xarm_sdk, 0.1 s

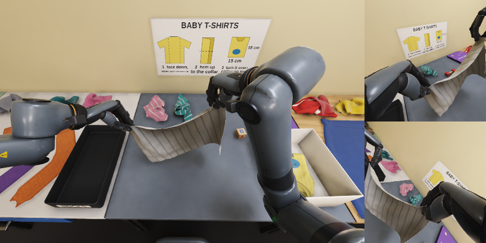R 467 -97 349, 18 7 -98, 89 41 19, 0, tips 16 45 121, 24 57 124, 6 57 123, -13 53 121. L 448 170 275, 1 -50 -87, -97 20 -12, 0, tips 15 -41 123, 24 -49 124, 6 -48 124, -13 -48 121. Base. Head 0 49. Camera 129 0 659, 66 0 -75, 0 -100 0
right.set_servo_cartesian([466.9, -96.7, 348.9, 169.1, 0.5, 114.6])
right.set_gripper_position(0)
right.move_thumb(16.0, 44.6, 120.8)
right.move_index(24.4, 56.6, 123.8)
right.move_middle(5.6, 57.4, 123.1)
right.move_ring(-13.1, 53.2, 121.0)
left.set_servo_cartesian([448.4, 170.1, 274.7, -172.1, -29.0, -105.3])
left.set_gripper_position(0)
left.move_thumb(15.3, -41.0, 123.3)
left.move_index(23.6, -49.0, 124.5)
left.move_middle(5.6, -47.6, 124.3)
left.move_ring(-12.6, -47.8, 121.2)
base.move(0.0, 0.0, 0.0)
head.move(0.1, 48.7)

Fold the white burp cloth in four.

right.set_servo_cartesian([460.6, -93.8, 334.7, 170.9, 0.8, 114.6])
right.move_thumb(20.4, 67.6, 108.7)
right.move_index(23.4, 38.6, 115.8)
right.move_middle(5.6, 50.7, 120.0)
right.move_ring(-13.3, 53.8, 121.1)
left.set_servo_cartesian([449.6, 180.2, 298.1, -172.4, -24.4, -106.7])
left.move_thumb(22.0, -74.0, 106.3)
left.move_index(21.7, -29.8, 114.8)
left.move_middle(5.6, -37.5, 118.4)
left.move_ring(-13.0, -48.0, 121.2)
base.move(-0.1, 0.0, 0.0)
head.move(0.0, 48.7)
